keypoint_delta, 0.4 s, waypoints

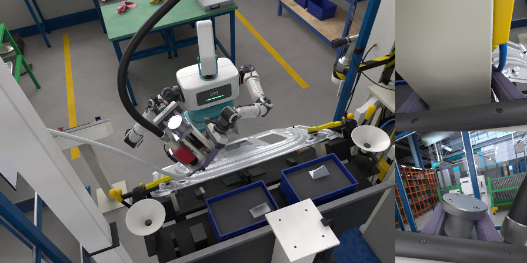R -148 940 890, 55 -16 -82, -75 35 -56, 44. L -97 1199 946, -55 78 -30, -37 10 92, 90. Base. Camera 1492, -7 73 68, 100 10 0

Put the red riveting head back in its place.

R501479510494504496509490507 L497495508491505517518494469 B500500500
